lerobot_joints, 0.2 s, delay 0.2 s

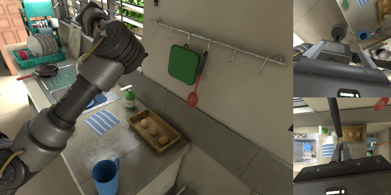R joints 149 41 -132 97 -81 10 -12, 571 -452 542, 45 -30 -84, -56 -83 0, 8. L joints 164 -6 -120 54 26 115 -96, 314 -39 804, 0 0 -100, 0 -100 0, 110. Torso joints 922. Camera -162 -578 916, 80 3 -60, 8 -100 5
{"right_j1.pos": 149.4, "right_j2.pos": 40.5, "right_j3.pos": -132.2, "right_j4.pos": 96.9, "right_j5.pos": -80.6, "right_j6.pos": 9.6, "right_j7.pos": -12.3, "right_grip.pos": 8, "left_j1.pos": 164.3, "left_j2.pos": -5.8, "left_j3.pos": -119.6, "left_j4.pos": 54.2, "left_j5.pos": 26.0, "left_j6.pos": 115.2, "left_j7.pos": -96.2, "left_grip.pos": 100, "t1.pos": 922.0}

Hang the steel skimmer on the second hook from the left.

{"right_j1.pos": 150.1, "right_j2.pos": 35.6, "right_j3.pos": -136.7, "right_j4.pos": 71.7, "right_j5.pos": -79.3, "right_j6.pos": 13.7, "right_j7.pos": -33.8, "right_grip.pos": 0, "left_j1.pos": 164.2, "left_j2.pos": -5.8, "left_j3.pos": -119.7, "left_j4.pos": 54.2, "left_j5.pos": 26.0, "left_j6.pos": 115.1, "left_j7.pos": -96.2, "left_grip.pos": 100, "t1.pos": 922.4}
